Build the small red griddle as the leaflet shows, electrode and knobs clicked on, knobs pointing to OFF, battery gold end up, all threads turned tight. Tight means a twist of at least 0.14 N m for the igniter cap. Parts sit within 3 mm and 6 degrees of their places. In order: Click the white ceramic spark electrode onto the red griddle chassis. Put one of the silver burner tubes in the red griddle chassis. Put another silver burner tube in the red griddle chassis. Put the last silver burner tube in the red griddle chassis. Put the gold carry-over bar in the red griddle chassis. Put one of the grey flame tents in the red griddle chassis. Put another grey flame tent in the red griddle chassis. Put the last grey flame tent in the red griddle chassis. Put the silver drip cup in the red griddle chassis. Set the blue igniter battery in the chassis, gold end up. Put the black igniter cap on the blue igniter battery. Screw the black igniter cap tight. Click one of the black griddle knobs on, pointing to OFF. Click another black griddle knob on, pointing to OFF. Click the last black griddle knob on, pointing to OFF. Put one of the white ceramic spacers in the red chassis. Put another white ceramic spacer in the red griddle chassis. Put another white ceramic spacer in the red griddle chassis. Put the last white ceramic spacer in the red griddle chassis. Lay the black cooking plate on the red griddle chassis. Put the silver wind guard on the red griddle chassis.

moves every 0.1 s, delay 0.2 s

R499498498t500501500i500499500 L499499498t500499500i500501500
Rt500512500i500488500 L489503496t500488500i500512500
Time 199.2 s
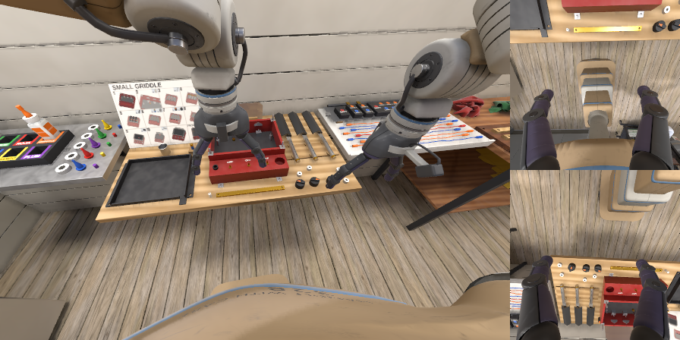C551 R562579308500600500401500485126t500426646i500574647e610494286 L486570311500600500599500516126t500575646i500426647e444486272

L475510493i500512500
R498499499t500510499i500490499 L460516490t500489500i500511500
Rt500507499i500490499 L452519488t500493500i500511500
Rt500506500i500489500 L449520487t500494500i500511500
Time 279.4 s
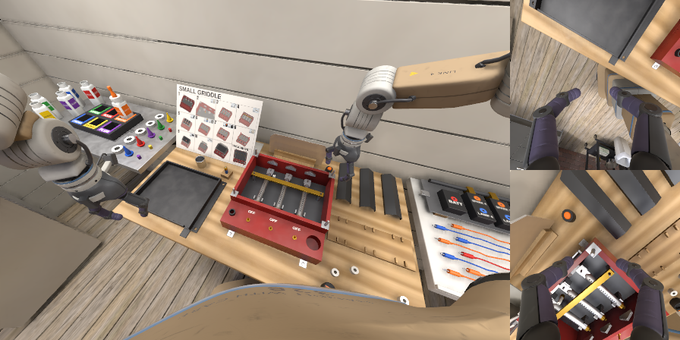C551 R582617348510599511549505413066t500459646i500541647e604522305 L422599296500600500599500516044t500531646i500470647e384504266

R556499501503471495500e537511475
R556499500503471495500e535513473
R554503500503471494500e530514474
R550512500503472495500e524519478
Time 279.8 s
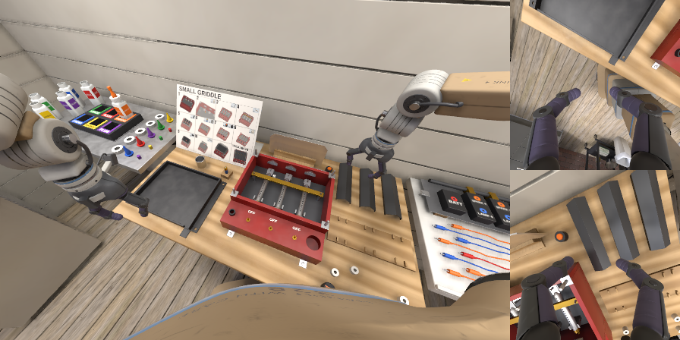C551 R605617349510598519580503439066t500459646i500541647e619526294 L422599296500600500599500516044t500531646i500470647e384504266

R541523500502476495500
R527533500501486497500
R513537500e498522503 Le501501501
R504537499
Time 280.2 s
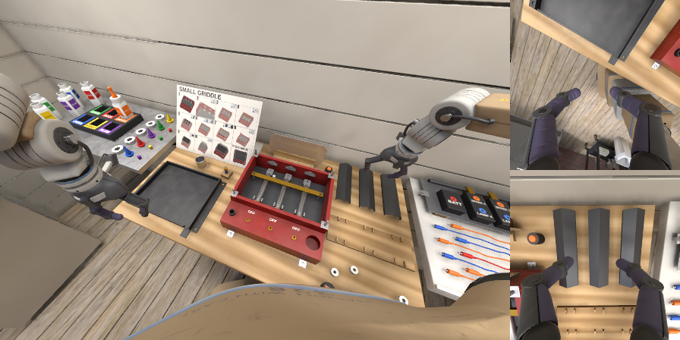C551 R619627350509597523593500462066t500459646i500541647e626533288 L422599296500600500599500516044t500531646i500470647e383504266

R500529498
R498514499
hold
hold
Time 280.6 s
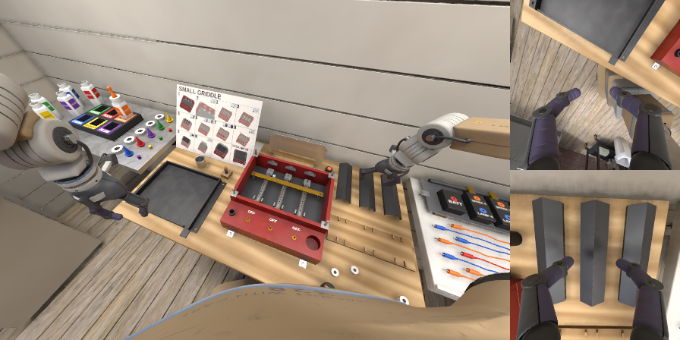C551 R620639350510597523593499463066t500459646i500541647e625540289 L422599296500600500599500516044t500531646i500470647e383504266

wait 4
R498498498
hold
R498497498
hold
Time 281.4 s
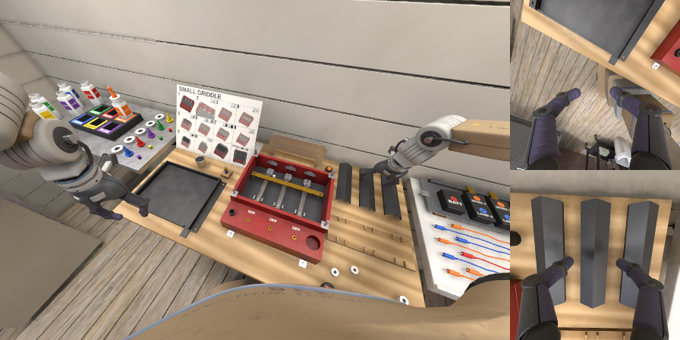C551 R620639350510597523593500463066t500459646i500541647e625540289 L422599296500600500599500516044t500531646i500470647e384504266

R499498499
hold
R499504499
R499510499
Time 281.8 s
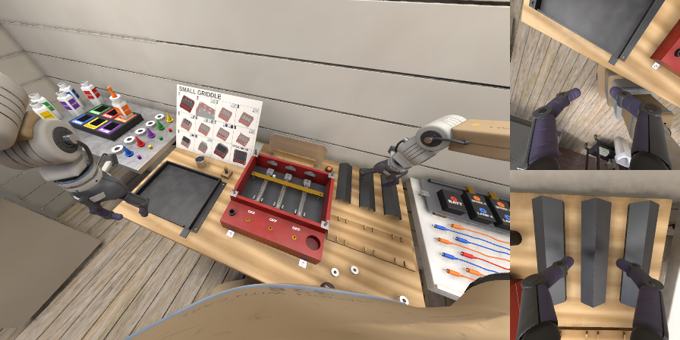C551 R620639350510597523593500463066t500459646i500541647e625540289 L422599296500600500599500516044t500531646i500470647e384504266

R499514498501499500500
R499515499
R499515498
R499514498
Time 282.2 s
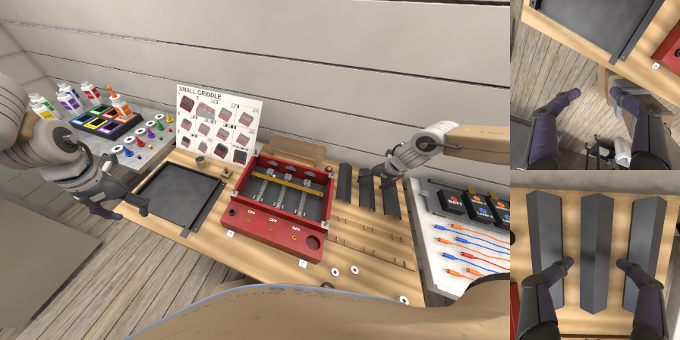C551 R620645350509597524593500464066t500459646i500541647e624543290 L422599296500600500599500516044t500531646i500470647e384504266

R499509499
hold
hold
hold
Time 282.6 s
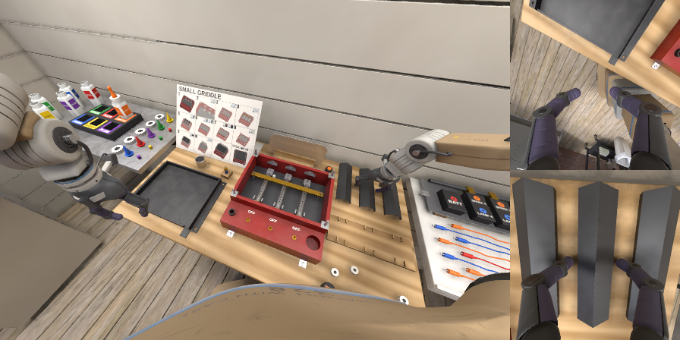C551 R620649350509597524593500464066t500459646i500541646e623545292 L422599296500600500599500516044t500531646i500470647e384504266

Rt500505500i500495500
hold
Rt500505500
Rt500505500i500495500
Rt500505500i500495500
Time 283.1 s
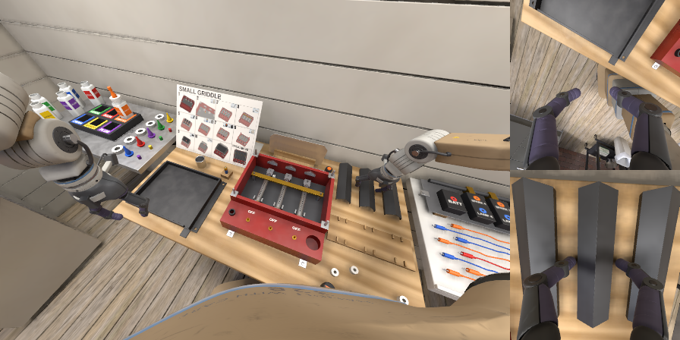C551 R620649350510597524593500464059t500463646i500539646e622545292 L422599296500600500599500516044t500531646i500470647e384504266

Rt500505500i500495500
Rt500500499i500495500
Rt500505499i500493499
Rt500520495i500471493
Rt500534488i500454481
Rt500538483i500447473
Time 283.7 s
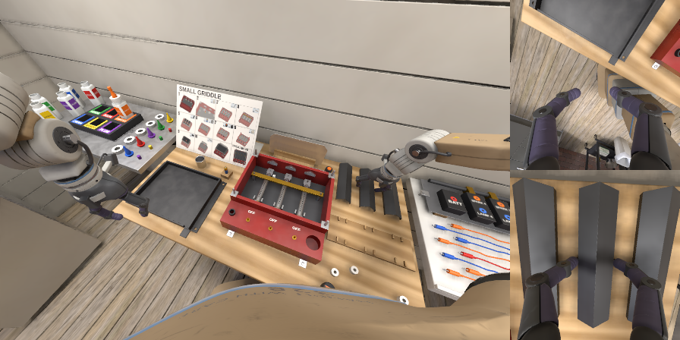C551 R620649350509597524593500464051t500468646i500535646e622545292 L422599296500600500599500516044t500531646i500470647e384504266

hold
Rt500530486i500452476
Rt500531486i500451475
Rt500532485i500451474
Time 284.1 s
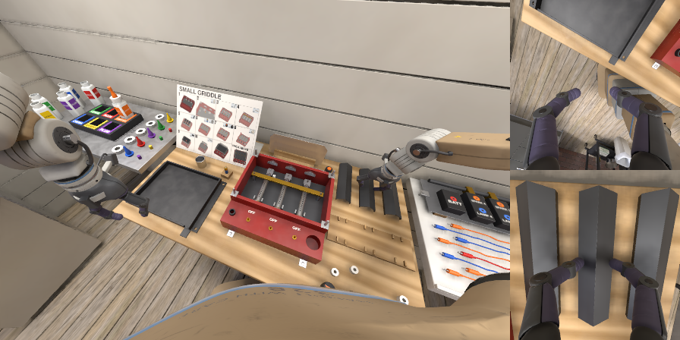C551 R620648351509596525593500464038t500475644i500530645e623545292 L422599296500600500599500516044t500531646i500470647e384504266

R500496498
R500478498
R500457499
R499442499
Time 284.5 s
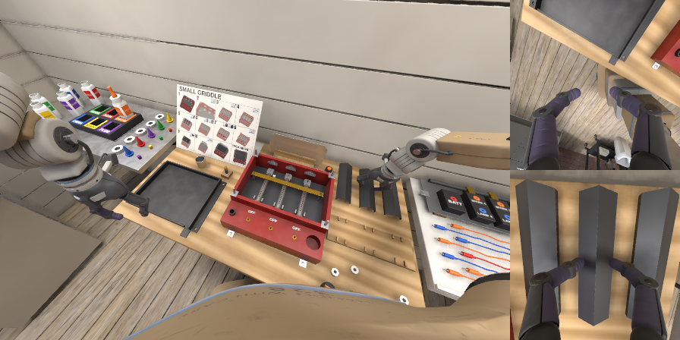C551 R620643350509597524593500464038t500476644i500530646e623543290 L422599296500600500599500516044t500531646i500470647e384504266

R497438498
R495436499
R487442498
R472451496e494477505
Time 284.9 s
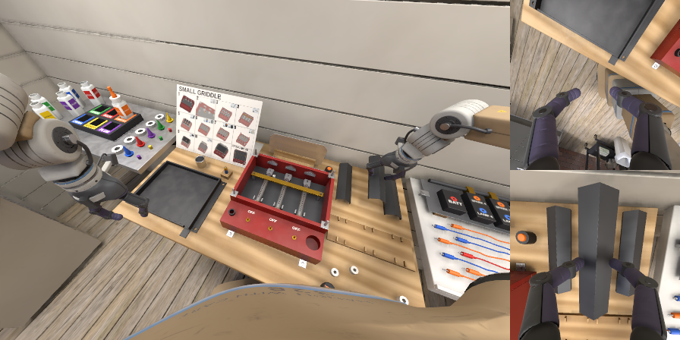C551 R618619350509596525593501464038t500476644i500530646e628533285 L422599296500600500599500516044t500531646i500470647e383504266

R457465495e488482513
R445479493e482487520
R439491493e475488526
R439496493e470485528
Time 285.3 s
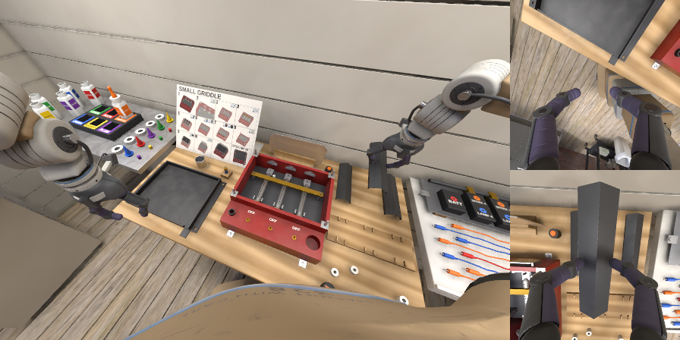C551 R601608348509596525593500464037t500476644i500530646e625526288 L422599296500600500599500516044t500531646i500470647e384504266

R438497492e466487529
R439498491e460485529
R440499491500500500500e456487528
R441497492e453490526
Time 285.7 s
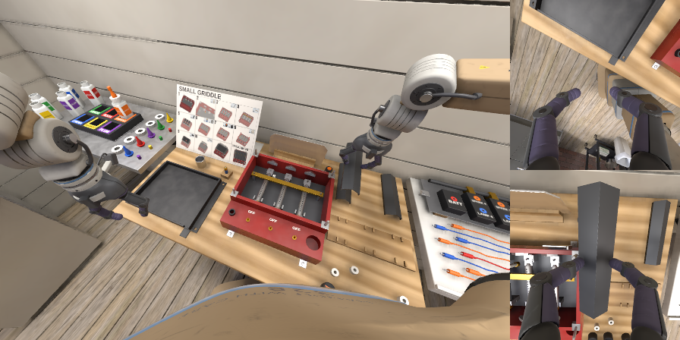C551 R576607345510596524593500464037t500476644i500530646e612521299 L422599296500600500599500516044t500531646i500470647e384504266

R440498492e449489523
R439498492e446488519
R440499492
R440501492
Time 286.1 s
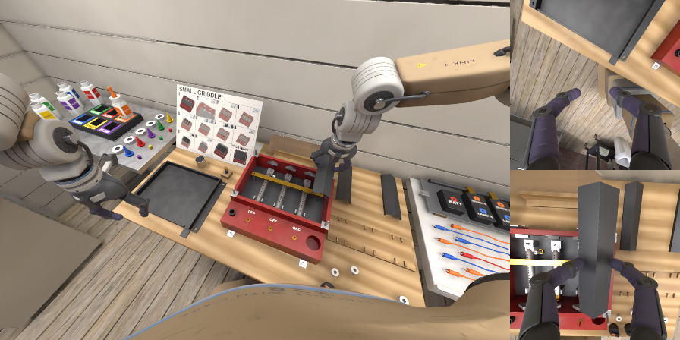C551 R552607342510596524593500464037t500476644i500530646e592516308 L422599296500600500599500516044t500531646i500470647e384504266

R445507493
R455520493
R469530495
R485535497
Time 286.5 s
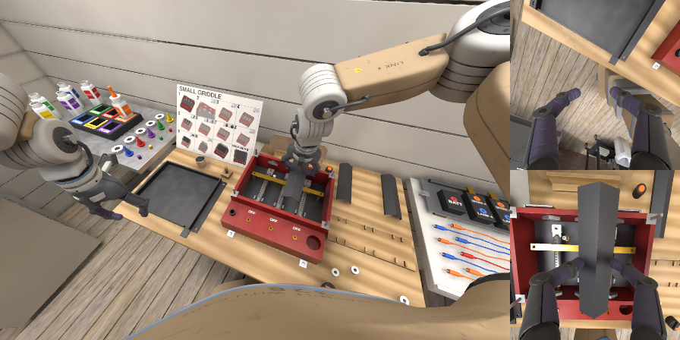C551 R531613340510597524593499463037t500476644i500530646e571519313 L422599296500600500599500516044t500531646i500470647e384504266

R495531498
R501517499
hold
hold
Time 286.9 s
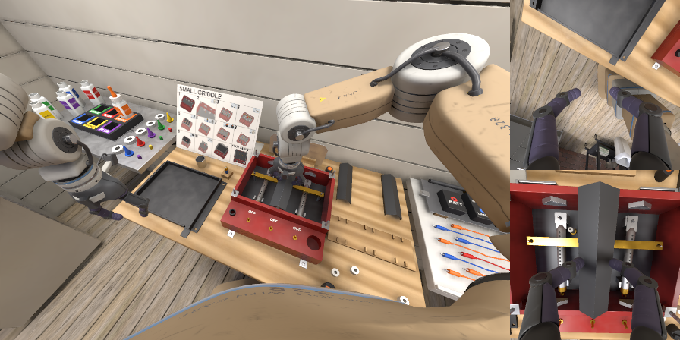C551 R528624339510597524593499463037t500476644i500530646e565527314 L422599296500600500599500516044t500531646i500470647e384504266

hold
hold
hold
hold
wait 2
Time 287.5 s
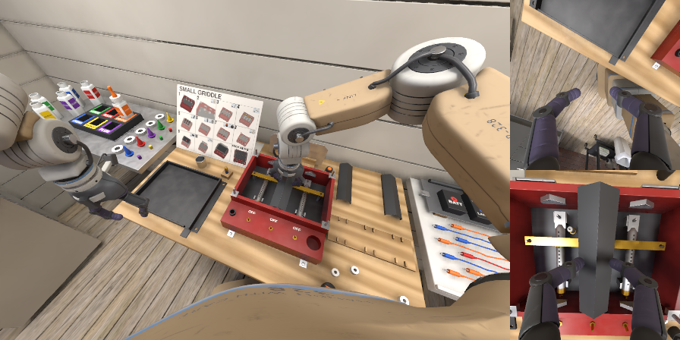C551 R528624340510596524593500464037t500476644i500530646e566527314 L422599296500600500599500516044t500531646i500470647e384504266

R502499499
R503499499
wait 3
R500496500493500501500
R500494502487501502500
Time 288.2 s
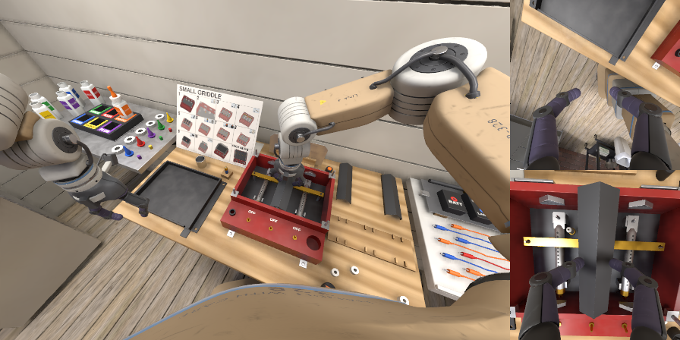C551 R529624340510596524593500464037t500476644i500530646e566527314 L422599296500600500599500516044t500531646i500470647e384504266

R500494502489501502500
hold
hold
R501498499
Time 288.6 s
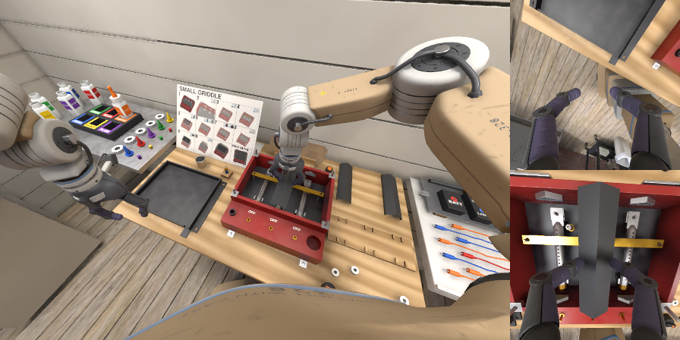C551 R529622340508599512593497463037t500476644i500530646e567527314 L422599296500600500599500516044t500531646i500470647e384504266

hold
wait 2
R501500499
R501501499501499500500
R501503499
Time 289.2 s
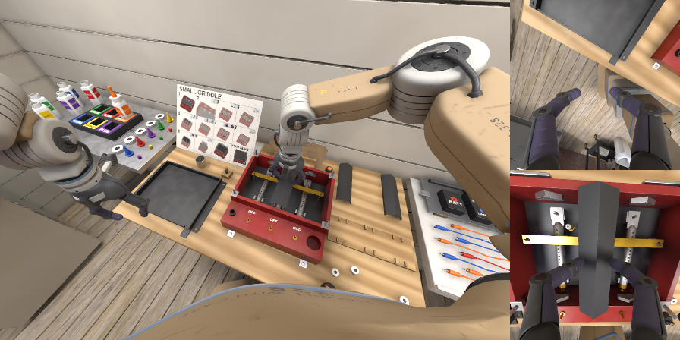C551 R529623340508599512593497463037t500476644i500530646e566527314 L422599296500600500599500516044t500531646i500470647e384504266

R501504498
R500504499
R500504499
R501504499
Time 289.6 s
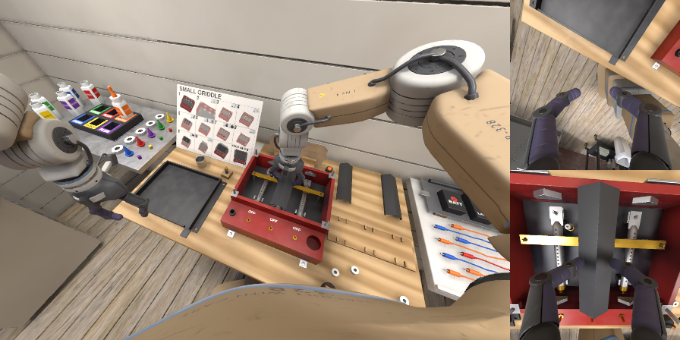C551 R529625340508599513593497464037t500476644i500530646e566528314 L422599296500600500599500516044t500531646i500470647e384504266

R501504498
R501503499
R501503499
R501504499
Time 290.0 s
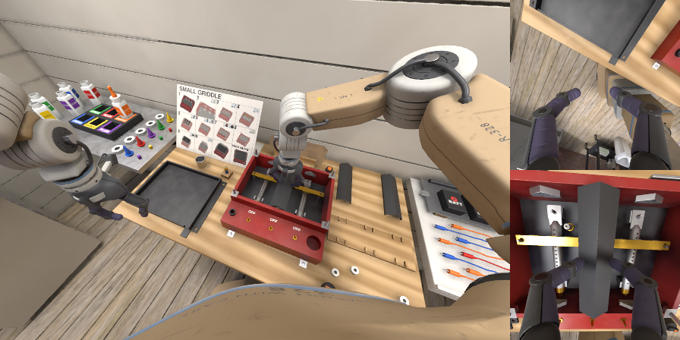C551 R528627340508599513593497464037t500476644i500530646e566530315 L422599296500600500599500516044t500531646i500470647e384504266

R501504498
R501504498
R501504499
R501504499
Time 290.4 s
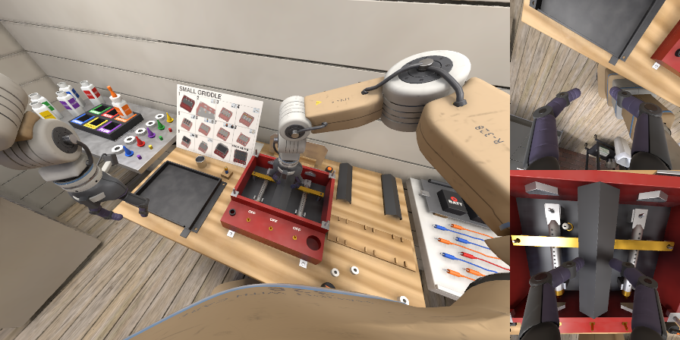C551 R528629340508599512593497464037t500476644i500530646e566531315 L422599296500600500599500516044t500531646i500470647e384504266

R501503499
R501502499
hold
R501498499
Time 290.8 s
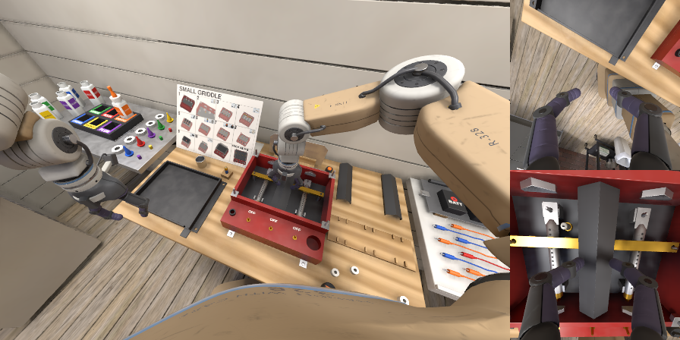C551 R528631340508599513593497464037t500476644i500530646e565533315 L422599296500600500599500516044t500531646i500470647e384504266

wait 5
R501499498t500531485
Rt500524490i500458480
Rt500506499i500481495
Rt500489502i500503500
Rt500486502i500509501
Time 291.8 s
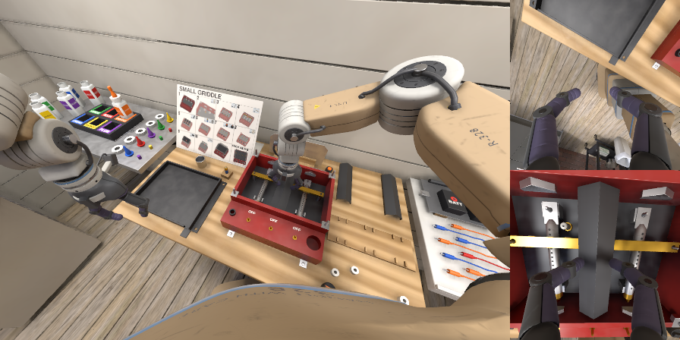C551 R529631340508599513593497464038t500475644i500529646e565533315 L422599296500600500599500516044t500531646i500470647e384504266

Rt500484502i500511501
Rt500492501i500508501
Rt500498500i500503500
R501497499t500501500
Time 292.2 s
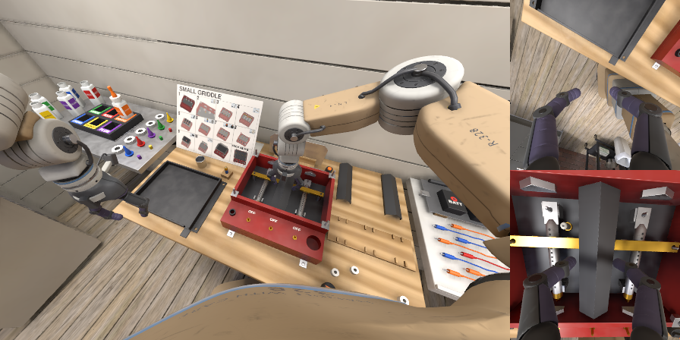C551 R528631340508599513593497464062t500460646i500538647e565533315 L422599296500600500599500516044t500531646i500470647e384504266

R502484499i500499500
R502466499t500498500i500502500
R510455499
R521453499e520467495
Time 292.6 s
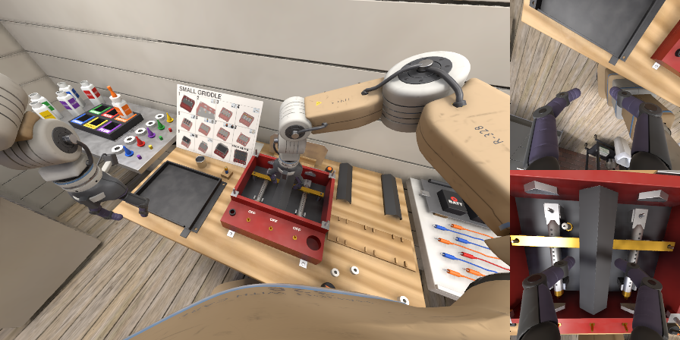C551 R529625340508599513593497464061t500460646i500539647e567529314 L422599296500600500599500516044t500531646i500470647e384504266

R537465499501500500500e531470493
R549480499e540478491
R557492499501500499500
R558497499501501499500
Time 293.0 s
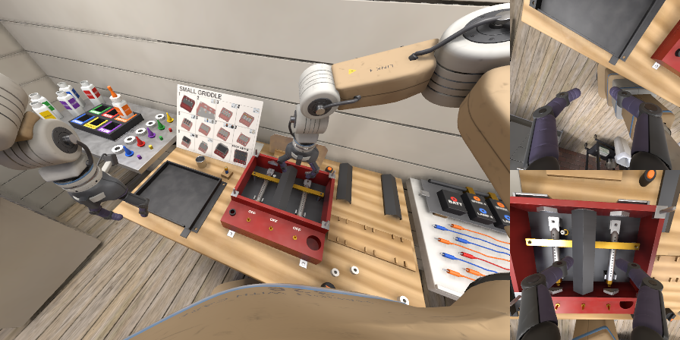C551 R542611341508599514593498464065t500459646i500540647e580517312 L422599296500600500599500516044t500531646i500470647e384504266

R557499499
R557499499502500500500
R558499499
R557498499502500499500
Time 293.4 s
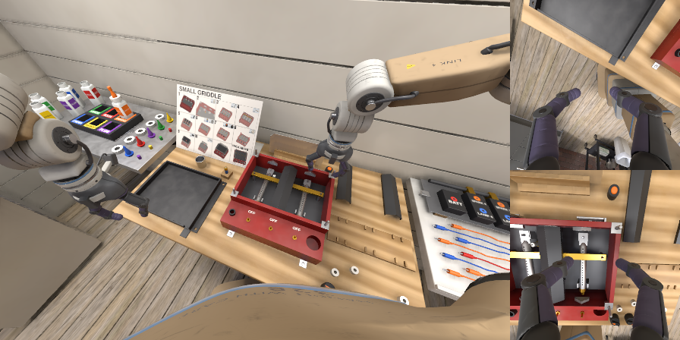C551 R565610341508598516593498463065t500459646i500540647e600516305 L422599296500600500599500516044t500531646i500470647e384504266

R556499499
R556499499502500499500
R556499499502500499500
R556498499502500499500
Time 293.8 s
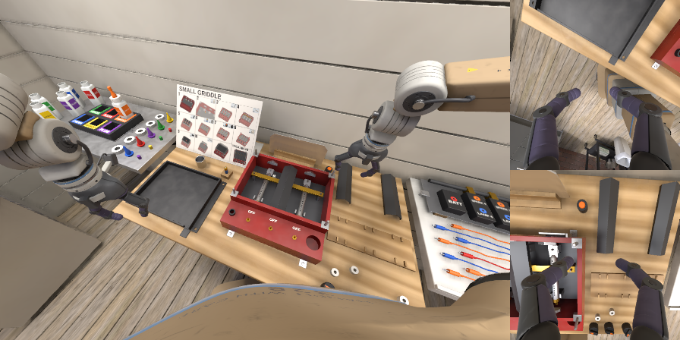C551 R591610341508598519593499464065t500459646i500540647e617519295 L422599296500600500599500516044t500531646i500470647e384504266

R556498500502500499500
R556498500502500499500e524519474
R557499499502500499500e520518476
R556500498502501499500
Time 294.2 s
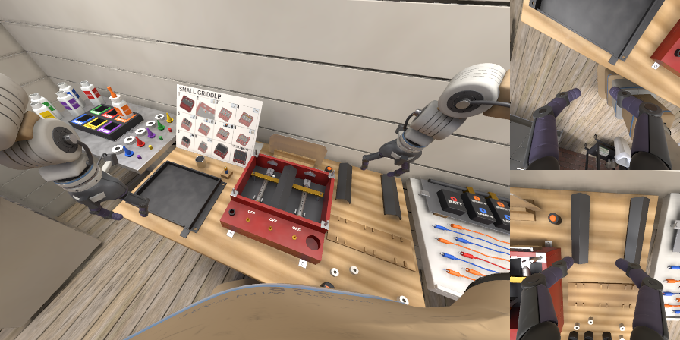C551 R614610342509597521593500464065t500459646i500540647e629525283 L422599296500600500599500516044t500531646i500470647e384504266

R554504499503500499500
R551510499
R540521499502500499500
R526532499e500515503
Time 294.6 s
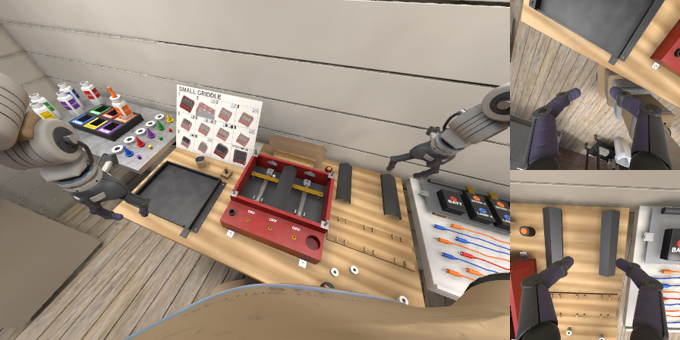C551 R634613342509597523593500464065t500459646i500540647e634530275 L422599296500600500599500516044t500531646i500470647e383504266

R513540499e498517508
R504542499
R499539500
R498535499
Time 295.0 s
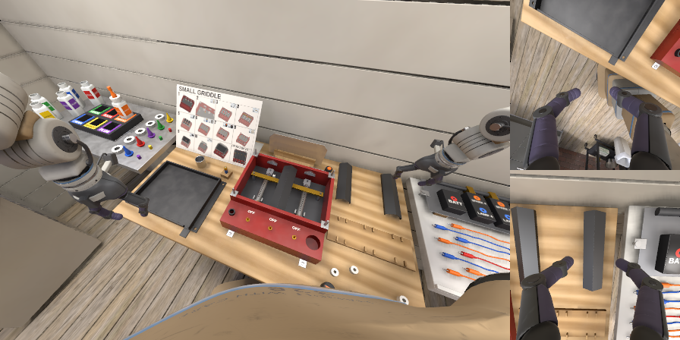C551 R642630342509597523593500463065t500459646i500540647e634536276 L422599296500600500599500516044t500531646i500470647e383504266

R497522499
R498508498
hold
hold
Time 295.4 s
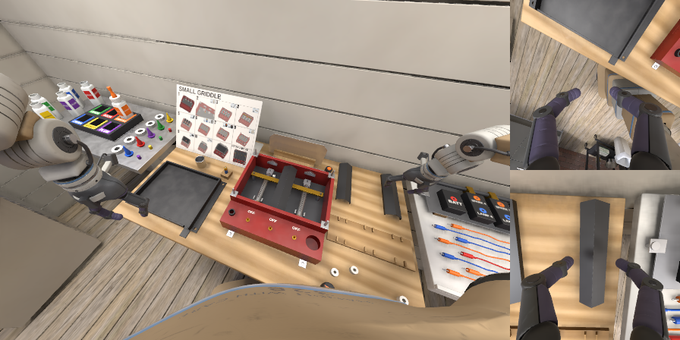C551 R641639342510597524593500463065t500459646i500540647e632539279 L422599296500600500599500516044t500531646i500470647e383504266

hold
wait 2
R498498499
R497498499
hold
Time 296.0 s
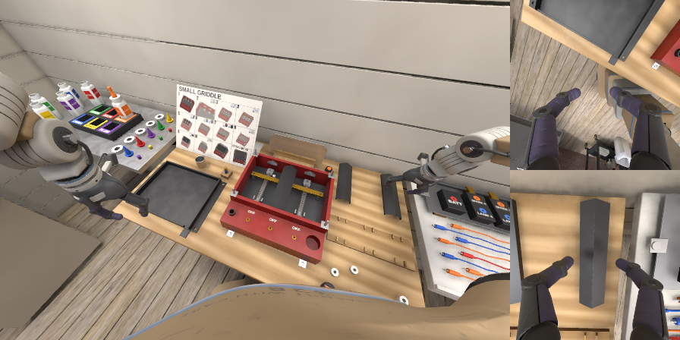C551 R641639342509597524593500463065t500459646i500540647e632539279 L422599296500600500599500516044t500531646i500470647e383504266

R498497499
hold
R499498499
R499500499
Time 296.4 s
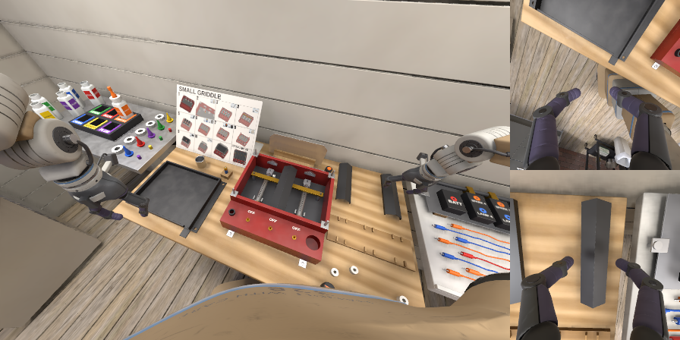C551 R641638342509597524593500463065t500459646i500540647e632539279 L422599296500600500599500516044t500531646i500470647e383504266

R499506499
R499512499
R499515498
R498515499
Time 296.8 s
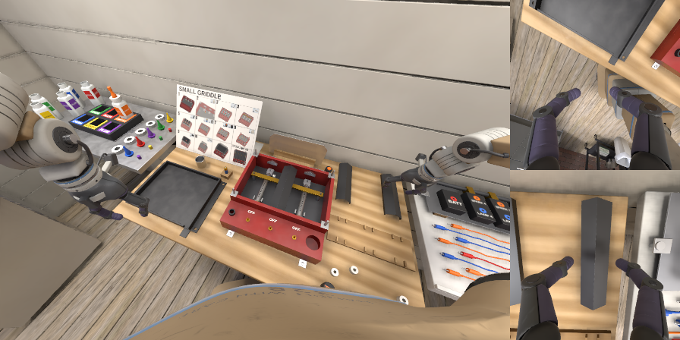C551 R641642342509597524593500463065t500459646i500540647e631540280 L422599296500600500599500516044t500531646i500470647e383504266

R499515499
R499513499
hold
hold
